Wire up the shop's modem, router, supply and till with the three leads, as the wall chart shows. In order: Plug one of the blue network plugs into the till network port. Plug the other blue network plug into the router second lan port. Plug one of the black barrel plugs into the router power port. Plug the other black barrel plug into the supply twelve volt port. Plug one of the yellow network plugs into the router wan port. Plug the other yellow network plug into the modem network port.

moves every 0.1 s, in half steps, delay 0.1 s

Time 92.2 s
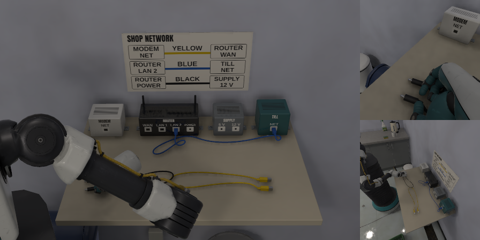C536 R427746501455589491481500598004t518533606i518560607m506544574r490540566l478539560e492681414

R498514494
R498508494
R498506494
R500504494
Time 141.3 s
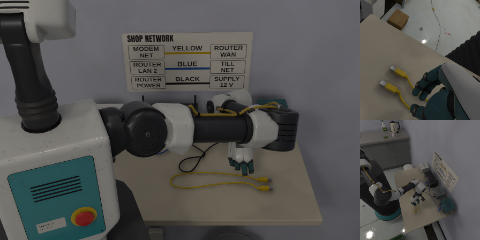C536 R556734506516596522491524403012t515533624i523560625m506560625r490540566l479539559e554650449

B495488492
hold
hold
hold
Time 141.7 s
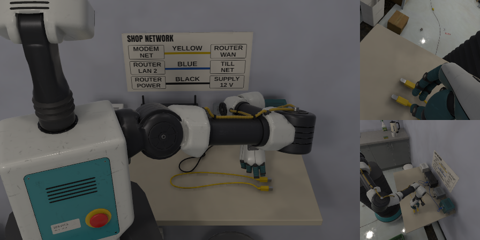C536 R558733505517596522490524403012t515533624i523560625m506560625r490540566l479539559e558650447

hold
hold
hold
hold
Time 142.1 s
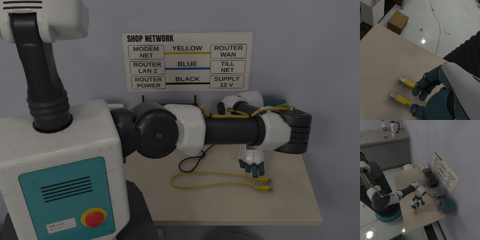C536 R558733505517596522490524403012t515533624i523560625m506560625r490540566l479539559e558650447

hold
hold
R502510495
R510524492500498500500
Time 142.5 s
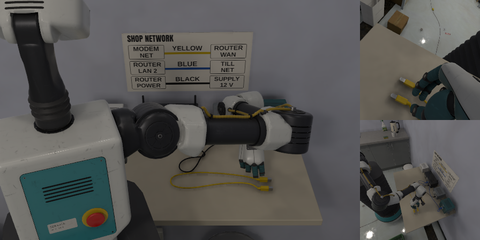C536 R558734505517596522490524403012t515533624i523560625m506560625r490540566l479539559e558651447

R513534490
R512528491502496499500
R506516493
hold
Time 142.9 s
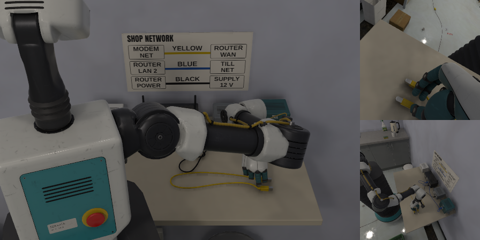C536 R561740503516596523492524403012t515533624i523560625m506560625r490540566l479539559e556658444

hold
hold
R498502501
R500512500
R499516503498502501500
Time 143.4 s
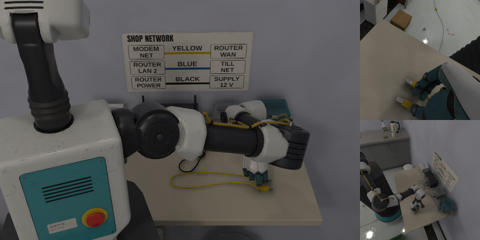C536 R561741504516596523492525403012t515533624i523560625m506560625r490540566l479539559e555661444

R500512504
R498508505500500500500
R500504504m501501501
R500502506
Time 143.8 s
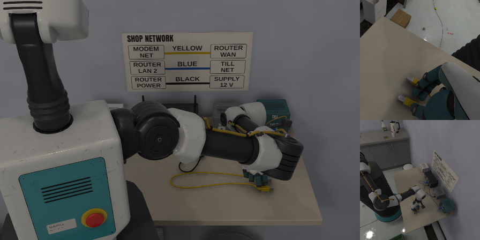C536 R561743505516596523492524403010t515535624i523560625m506560625r490540566l479539559e553666444

R501502508t500498501
R499504509
R498502507t500499500
R498502505
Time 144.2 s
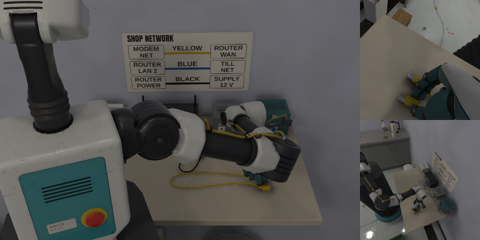C536 R561743507516596523492524403014t515532625i523560625m507561626r490540566l479539559e551669445

R498500505m499500500
R498502505
R498504507t500502500
R498506507
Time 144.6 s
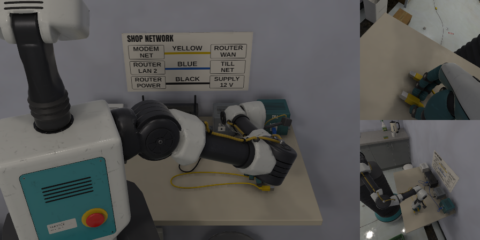C536 R561744508516596522492524403014t515531625i524561625m506560625r490540566l479539559e549672446

R498506505
R497506503t500502499
hold
Rt500502499m501503502
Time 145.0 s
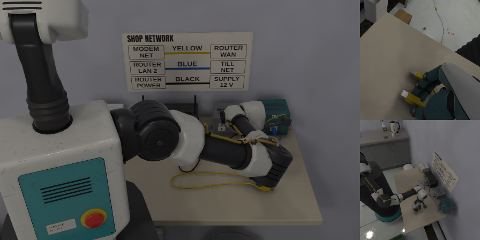C536 R561744508516596522492524403012t515532624i523560625m506559624r490540566l479539559e548673446

hold
Rt499503500i501500501
Rt500505499i500499500m500501501
Rt501512496i499495498m500497499r500500498l500500498
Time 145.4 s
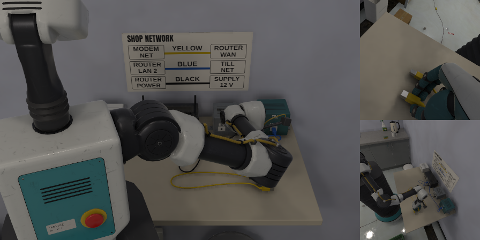C536 R561744508516596522492524403012t515533625i524560625m506559624r490540566l479539559e548673446

Rt502521492i498491496m499492496r500500497l501500497
Rt503524491i498489496m499490496r500500497
Rt503522491r500500497l501501497
Rt503522491r500500497
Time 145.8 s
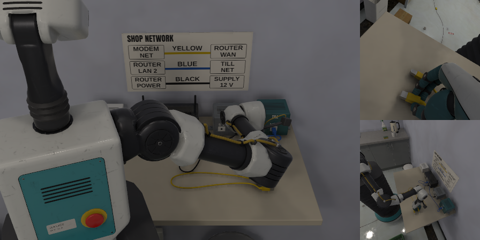C536 R562744508516596522492524403007t515536624i524559624m506557623r490540563l479539557e548673446

Rt503523491i498489497r500500497l500500498
Rr500500497l500500498
hold
Rt503524490i498488496m500490496r500501497l500501498
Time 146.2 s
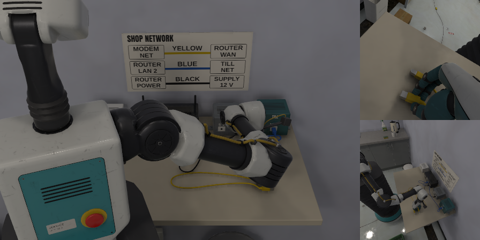C536 R561744508516596522492524403007t515536624i524559625m506557624r490540559l479540554e548673446

R496502501
R496496501
R498488501r499501499l500501499
R498480501
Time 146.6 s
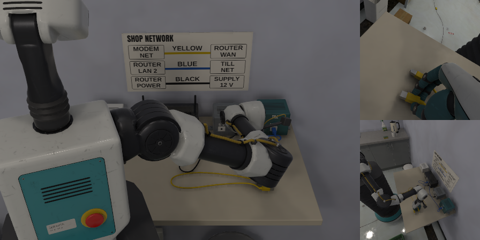C536 R561744508516596522492524403007t515536624i524559625m506557624r490541557l479541552e548672446

R497470499t502517494i498491497m499493497r500501499l500501499
R497464497r500502499
R497468499
R497482499
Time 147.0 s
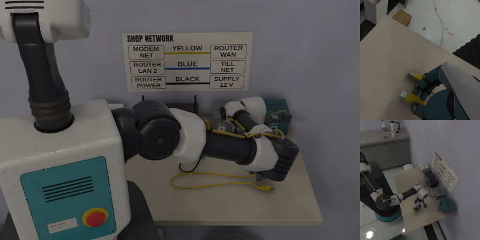C536 R561739509516596523492524403008t515536624i524559625m506557624r490543556l478542551e553665446

hold
hold
hold
B500503505
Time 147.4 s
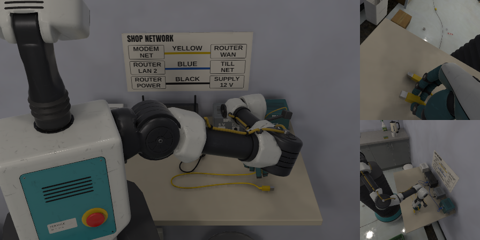C536 R561738509516596523492524403008t515536624i523559625m506557624r490543556l478542551e553665446

B499511518
B499522536
B498532552
R490490497 B497539562
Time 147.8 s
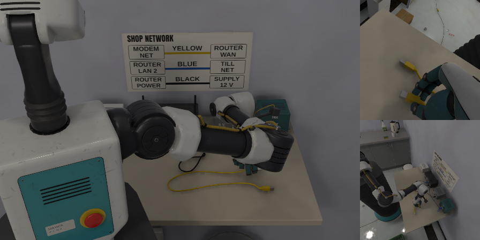C536 R545738516513596524500524403008t515536624i523559625m506557624r490543556l478542551e542664453

B497540563
B497536557
B498528545
B499516527
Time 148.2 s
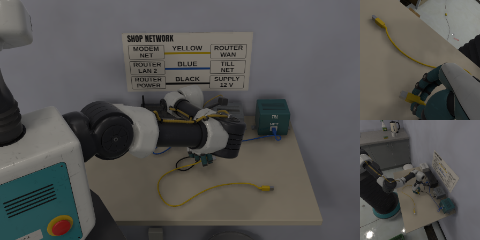C536 R509737525510596526517524404008t515536624i523559625m506557624r490543556l478542551e519665463

hold
hold
hold
hold
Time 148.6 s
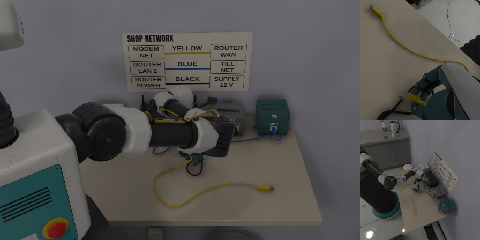C536 R510738526509596526517524404008t515536624i523559625m506557624r490543556l478542551e517665464

hold
hold
hold
hold
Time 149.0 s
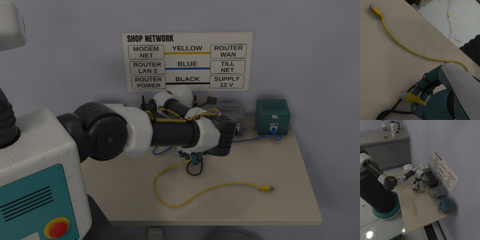C536 R509737526510596526518524405008t515536624i523559625m506557624r490543556l478542551e517665464

hold
R496496500502506499500
R489494500504516499500
R482492503508526499500
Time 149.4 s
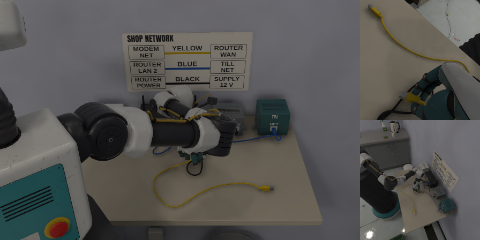C536 R508737526512596527511526404008t515536624i523559625m506557624r490543556l478542551e517665464

R479492506510534498500
R476490509512544497500
R470492512514552497500
R464492512516560498500
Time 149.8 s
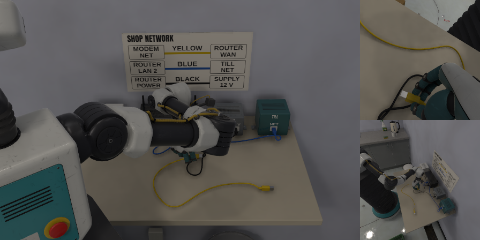C536 R504736528521593529485533407008t515536624i523559625m506557624r490543556l478542551e516665465

R462490513518564497500
R463490515518564497500t502518494i499490497m500492497
R463492515518566497500t502517494i499491497m500493497
R463492515519566499500
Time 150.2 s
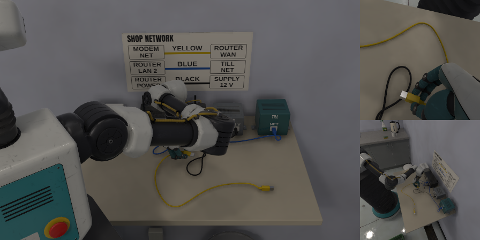C536 R497735531536589528448544427007t515536624i524559625m506557625r490543556l478542551e516665465

R463490516517566500500t502518494i498491497m500492497
R465492516518566502500t502519493i498490497
R465494516518566502500t502518494
R467492515518566502500t502519493m499491496
